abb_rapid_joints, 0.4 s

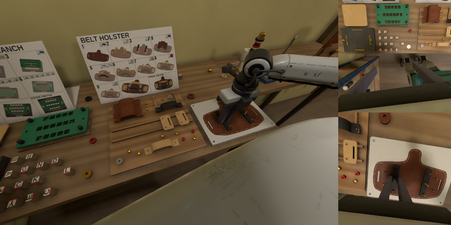R joints 68 89 -78 127 -96 83 47, 319 -380 30, 0 0 -100, -14 -99 0, 21. L joints 142 68 -100 117 127 -114 56, 300 309 314, 0 0 -100, 0 -100 0, 128. Torso joints 370. Base. Head -25 52. Camera 138 -32 474, 56 -26 -79, -43 -90 0
T_ROB_R: MoveAbsJ [68.0,88.8,-77.9,127.3,-96.4,82.6,46.9], vmax, fine, tool0;
T_ROB_R: g_MoveTo 20.8;
T_ROB_L: MoveAbsJ [142.3,68.3,-100.3,117.5,126.5,-114.1,55.6], vmax, fine, tool0;
T_ROB_L: g_MoveTo 128.0;
Set_torso [369.8];
Set_base [0.0,0.0,0.0];
Set_head [-25.4,51.9];

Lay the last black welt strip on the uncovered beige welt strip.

T_ROB_R: MoveAbsJ [68.0,89.0,-77.9,127.4,-96.4,82.6,46.6], vmax, fine, tool0;
T_ROB_R: g_MoveTo 60.8;
Set_base [-0.2,0.0,0.0];
Set_head [-25.2,51.8];
